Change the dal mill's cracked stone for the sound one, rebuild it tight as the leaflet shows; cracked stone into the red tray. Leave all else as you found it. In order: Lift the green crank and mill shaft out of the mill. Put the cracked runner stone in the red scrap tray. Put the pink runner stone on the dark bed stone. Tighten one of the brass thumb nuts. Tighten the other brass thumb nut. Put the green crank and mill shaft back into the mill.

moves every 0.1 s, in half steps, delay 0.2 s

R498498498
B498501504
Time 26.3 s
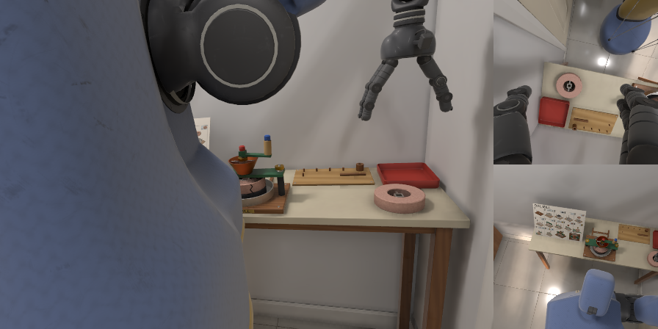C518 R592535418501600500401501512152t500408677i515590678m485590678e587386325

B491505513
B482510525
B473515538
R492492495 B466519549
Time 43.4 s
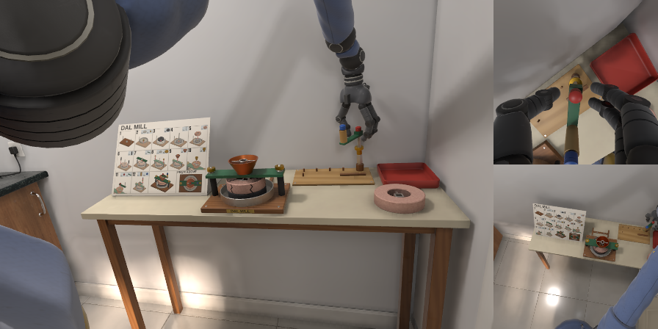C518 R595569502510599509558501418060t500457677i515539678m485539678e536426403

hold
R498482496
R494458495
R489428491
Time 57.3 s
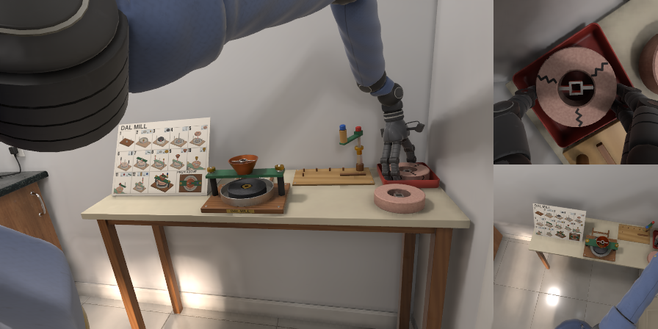C518 R626601480514598487423502437130t500423678i515578678m485574678e552462406

R498488496
R498470496t500496498
R498450496
R496430494502500500500
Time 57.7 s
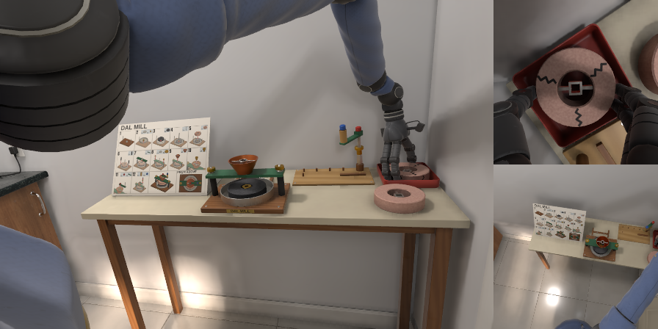C518 R626600480514598487423502437132t500422677i515577678m485576678e552461406

R489422489502504500500t500501501
R482438475502510502500t500503501e493458489
R475460464504518502500e495456484
R473468458504520502500e498458478
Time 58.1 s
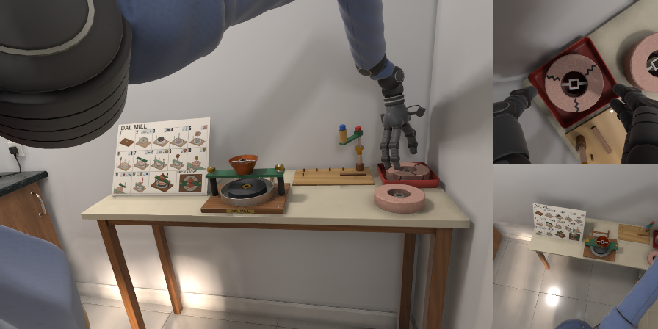C518 R624586479513598488421503438134t500420676i515577678m485576678e552451402

R466472449506526502500e502454470
R459480437508532503500e505450461
R452486430508536503500e505448457
R445486418508542505500e500444456
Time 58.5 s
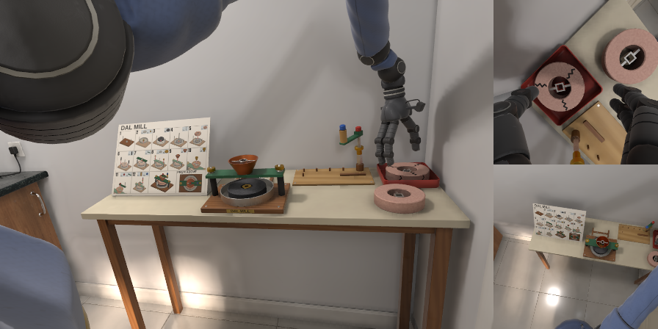C518 R618581469511599491412505454132t500422676i515577678m485576678e552437395

R441484410508548505500e494440454
R441484412509548507500e498448450
R443486416509546507500e515460437
R452488426507540507500e527476434
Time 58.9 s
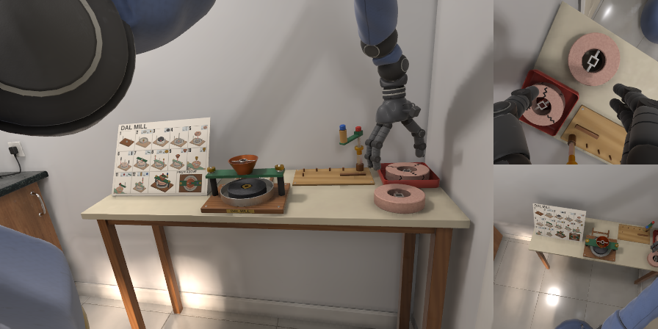C518 R606578452506600496401505485132t500422676i515577678m485576678e550420382

R459490437505532508500e525486442
R473492458502520506500
hold
R498496498
